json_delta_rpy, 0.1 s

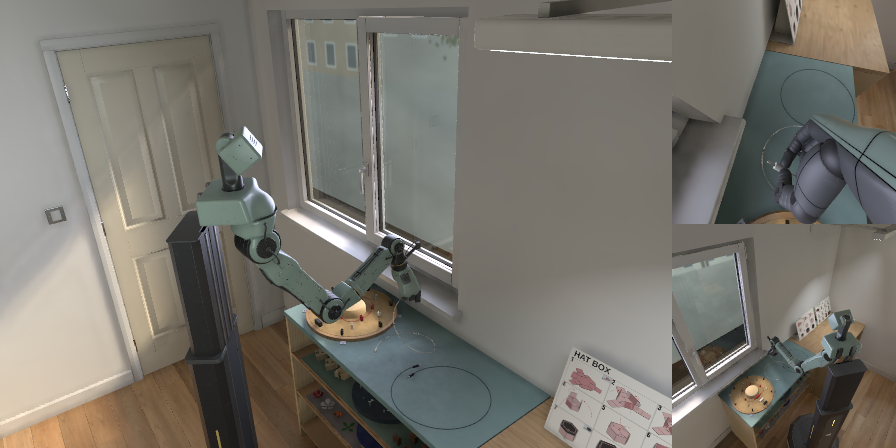R 586 378 241, 7 60 -80, 33 -77 -55, 0, tips 22 44 128, 25 65 131, 8 54 76, -13 52 67. Base. Camera 434 -1442 1381, -7 91 -41, 100 5 -6

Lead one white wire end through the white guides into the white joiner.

{"arm": {"position": {"x": 6.9, "y": 1.6, "z": 21.3}, "rotation": {"roll": 3.5, "pitch": -0.4, "yaw": -0.1}}}
